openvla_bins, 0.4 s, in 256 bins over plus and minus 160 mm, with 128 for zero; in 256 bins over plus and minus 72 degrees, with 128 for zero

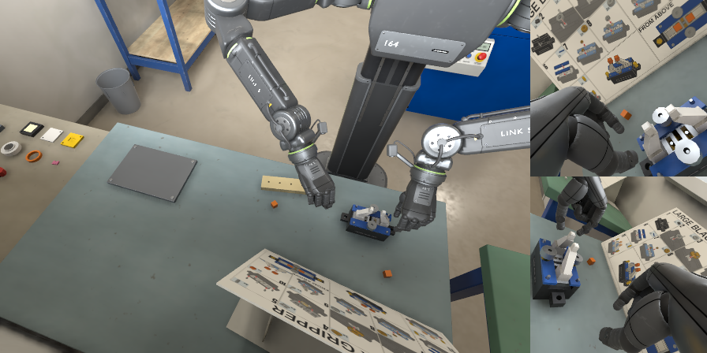R 135 57 648, 15 68 72, 45 60 -66, 14, tips 12 21 105, 12 58 105, 5 36 62, -8 33 56, -18 33 50. L 306 103 630, -1 58 82, 28 -78 56, 13, tips 13 -21 104, 13 -58 105, 6 -36 62, -8 -34 55, -19 -34 49. Base. Camera 677, -1 -54 -84

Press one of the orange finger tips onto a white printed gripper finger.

128 128 128 128 128 128 43 128 128 128 128 128 128 128 128 128 128 128 128 128 128 128 132 185 107 130 120 115 46 128 128 128 128 127 128 128 128 128 128 128 128 129 129 129 128 128 128
